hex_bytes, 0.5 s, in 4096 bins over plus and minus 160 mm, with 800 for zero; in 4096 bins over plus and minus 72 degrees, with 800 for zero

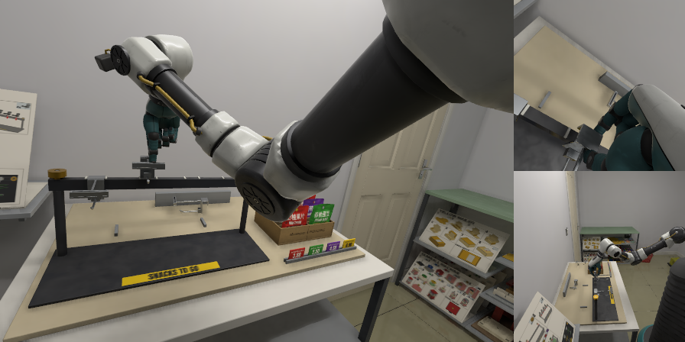R -224 133 535, 6 99 -15, -41 16 90, 8, tips 15 31 124, 15 62 125, 7 45 62, -11 43 56, -22 42 51. Base. Camera 1230, 3 24 97, 99 -14 0

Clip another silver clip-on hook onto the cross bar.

7F98539407F77E17D0FFF800800800800800800800800800800800800800800800800800800
